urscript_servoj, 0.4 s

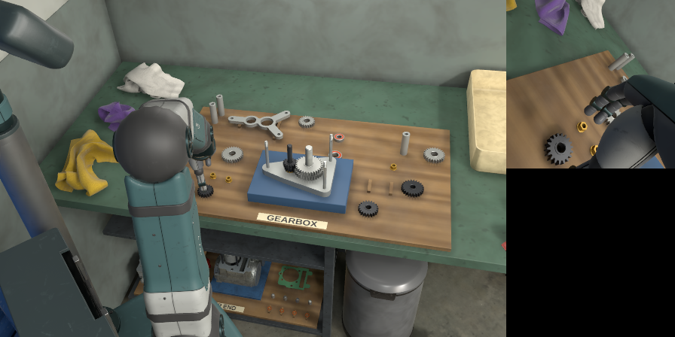R joints -57 5 127 10 -2, 304 400 75, 2 -1 -100, 53 85 0, 70, tips 15 4 124, 24 89 126, 6 89 125. Torso joints 479. Base. Camera -69 -478 930, 37 64 -67, 83 -55 -7
servoj([-0.9924, 0.0925, 2.2237, 0.1787, -0.0310])
rq_move(69)
set_thumb([0.015, 0.004, 0.124])
set_index([0.024, 0.089, 0.126])
set_middle([0.006, 0.089, 0.125])
set_torso([0.479])
set_base([0.000, 0.000, 0.0000])

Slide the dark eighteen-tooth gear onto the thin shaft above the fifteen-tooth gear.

servoj([-1.0006, 0.0955, 2.2253, 0.1728, -0.0287])
set_thumb([0.015, 0.004, 0.125])
set_index([0.024, 0.090, 0.125])
set_base([0.000, 0.000, 0.0006])
